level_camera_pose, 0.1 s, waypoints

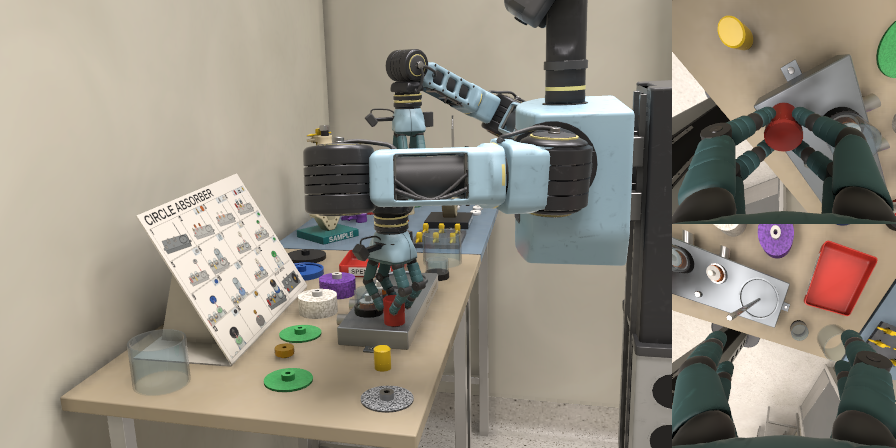R 145 244 1489, -1 100 0, -6 0 100, 112, tips 19 -66 131, 19 66 131, -19 66 131, -19 -66 131. L 80 430 1177, 0 100 1, -69 -1 72, 15, tips 19 15 129, 19 -16 130, -19 -15 130, -19 14 129. Base. Camera 506, -1 23 97, 100 5 0
R536561622499600500494500600112t500500500i500500500m500500500r500500500 L520607544500600501431499572015t500500500i500500500m500500500r500500500 B500500500

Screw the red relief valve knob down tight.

L520607544500600501505499600001t499489496i500520491m500520491r500483492
